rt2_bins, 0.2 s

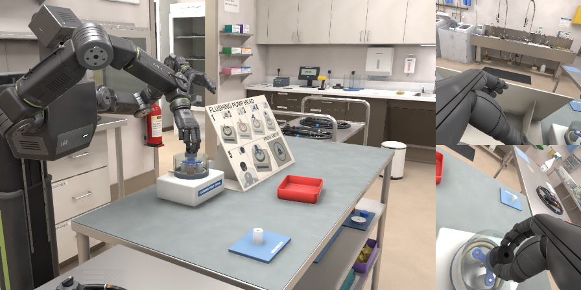R 523 3 1055, -1 1 -100, 66 -75 -1, 26, tips 12 20 105, 20 57 105, 5 58 106, -8 34 55, -18 33 50. L 455 303 1199, 26 -75 -61, -96 -23 -14, 81, tips 13 10 103, 18 -89 104, 3 -89 105, -11 -90 102, -24 -88 86. Base. Camera 898 -1100 1345, -25 94 -24, 97 26 1

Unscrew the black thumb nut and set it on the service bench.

0 128 128 128 128 128 128 226 129 139 125 127 121 127 128 121 126 128 128 126 128 128 127 128 128 128 128 128 128 0 128 128 128 128 128 128 128 128 128 128 128 128 128 128 128 128 128 128
